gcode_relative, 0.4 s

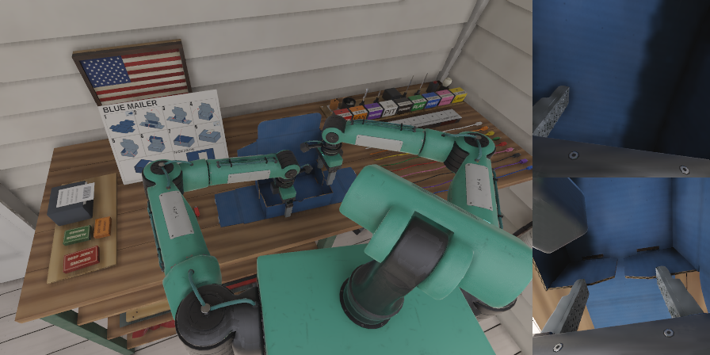R 583 -140 89, -2 -3 -100, 99 15 -3, 74. L 532 24 13, 2 0 -100, -99 -16 -2, 109. Base. Camera -65 179 893, 63 -10 -77, -13 -99 2

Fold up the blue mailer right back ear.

T1 G91 G1 X-4.2 Y-0.1 Z-14.8 A0.5 B-3.7 C0.0 S64.1
T2 G91 G1 X-0.3 Y0.0 Z0.2 A0.0 B0.0 C0.0 S110.0
